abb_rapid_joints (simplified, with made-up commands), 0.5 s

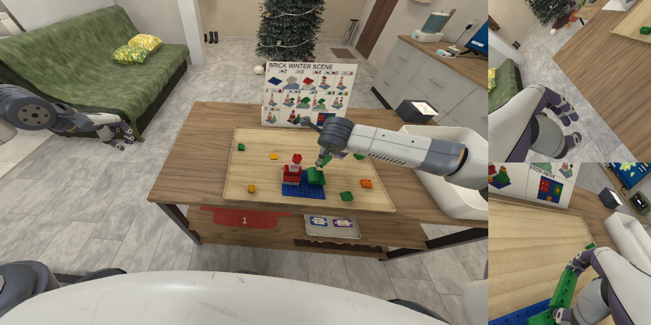R joints 83 50 -96 111 47 -93 109, 552 -264 887, 0 0 -100, 71 -71 0, 57, tips 15 12 124, 24 84 125, 6 84 125, -10 42 56, -22 42 50. L joints 62 95 -59 116 84 -55 15, 469 429 991, 0 0 -100, -99 17 0, 16, tips 15 -31 124, 24 -62 126, 6 -62 125, -10 -40 66, -22 -39 60. Torso joints 661. Base. Head 5 51. Camera 125 7 1367, 62 6 -78, 9 -100 0
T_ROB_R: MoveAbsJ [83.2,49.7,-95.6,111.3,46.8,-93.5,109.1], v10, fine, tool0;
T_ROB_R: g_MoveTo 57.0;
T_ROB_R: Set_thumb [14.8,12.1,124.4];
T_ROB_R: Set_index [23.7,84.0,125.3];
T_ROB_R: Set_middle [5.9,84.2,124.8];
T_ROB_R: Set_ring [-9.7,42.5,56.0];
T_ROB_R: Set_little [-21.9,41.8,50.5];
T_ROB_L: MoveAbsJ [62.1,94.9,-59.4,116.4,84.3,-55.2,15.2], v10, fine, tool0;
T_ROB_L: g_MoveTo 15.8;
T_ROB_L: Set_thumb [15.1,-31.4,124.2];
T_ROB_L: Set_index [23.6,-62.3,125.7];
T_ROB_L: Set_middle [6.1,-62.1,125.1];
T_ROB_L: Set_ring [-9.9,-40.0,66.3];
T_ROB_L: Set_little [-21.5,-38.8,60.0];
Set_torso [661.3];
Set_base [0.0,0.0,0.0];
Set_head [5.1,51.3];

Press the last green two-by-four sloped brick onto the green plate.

T_ROB_R: MoveAbsJ [82.9,64.0,-96.8,123.6,43.4,-71.2,80.4], v150, fine, tool0;
T_ROB_R: g_MoveTo 42.1;
T_ROB_R: Set_thumb [19.1,56.3,110.4];
T_ROB_R: Set_index [21.4,60.1,121.3];
T_ROB_R: Set_middle [5.3,61.2,118.9];
T_ROB_R: Set_ring [-9.8,42.6,55.8];
T_ROB_R: Set_little [-21.5,41.4,51.3];
T_ROB_L: MoveAbsJ [62.1,94.8,-59.4,116.4,84.2,-55.3,15.2], v10, fine, tool0;
T_ROB_L: Set_thumb [15.4,-31.7,124.5];
T_ROB_L: Set_middle [6.1,-62.9,125.7];
T_ROB_L: Set_ring [-9.9,-40.0,66.4];
T_ROB_L: Set_little [-21.4,-39.4,59.7];
Set_base [0.0,-0.1,0.0];
